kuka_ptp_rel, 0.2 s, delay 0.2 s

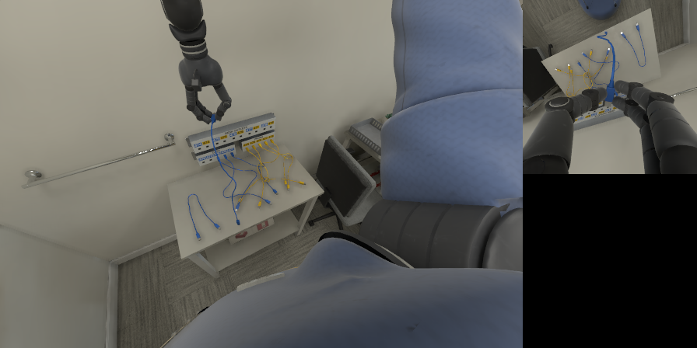R joints 127 33 -107 120 -80 24 110, 652 -129 596, 8 -4 -100, 44 90 0, 9, tips 0 -16 176, 15 17 178, -15 15 178. Torso joints 892. Base. Head -27 51. Camera 125 -40 922, 56 -28 -78, -45 -89 0

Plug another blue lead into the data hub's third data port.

PTP_REL {A1 -0.54, A2 -0.22, A3 -2.65, A4 0.81, A5 2.71, A6 -1.95, A7 0.86}
GRIP(0.0)
SET_torso({t1 0.8})
